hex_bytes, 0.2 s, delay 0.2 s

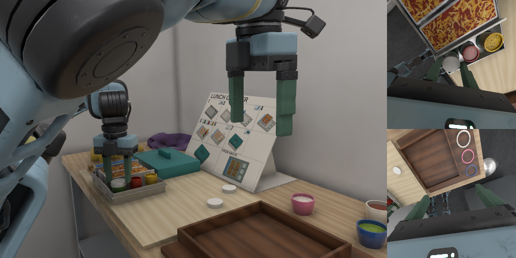R 93 85 465, 0 100 0, 39 0 -92, 110. L -221 304 841, -1 100 1, 98 1 -19, 46. Base. Camera 380, -1 20 98, 100 3 0

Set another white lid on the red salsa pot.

8008008008008008000007DF9717A4800800800960800800800
